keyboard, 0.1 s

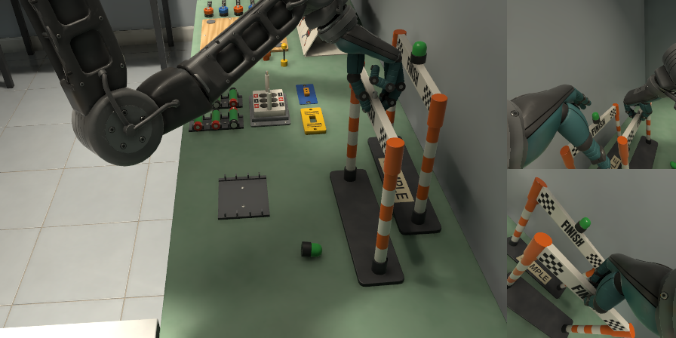R 178 488 804, 4 96 -27, 100 -2 10, 8, tips 14 34 124, 22 58 125, 6 57 125, -10 43 56. L 182 377 1005, 5 85 -53, -83 33 45, 96, tips 15 12 123, 21 -106 124, 4 -106 125, -13 -107 122. Camera 757, -3 61 79, 100 5 0

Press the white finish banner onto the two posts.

R> z3 index 0 1 0
